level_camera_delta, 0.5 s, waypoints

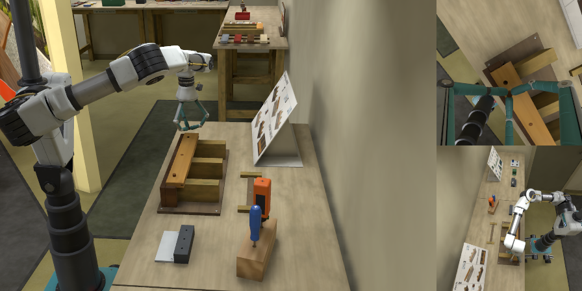R -126 696 1474, 0 100 -1, 44 -1 -90, 8, tips 0 -9 167, 9 5 167, -9 5 167. Base. Camera 815, -1 45 89, 100 2 0

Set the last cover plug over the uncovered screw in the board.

R495507511501500500492t500502499i497498498m503498498 B500500500
